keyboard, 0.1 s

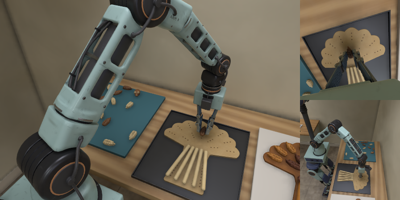R 199 614 637, 0 100 1, 91 0 -42, 21. Base. Camera 674, -1 60 80, 100 1 0

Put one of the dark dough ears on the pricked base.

> d1 f6 x1
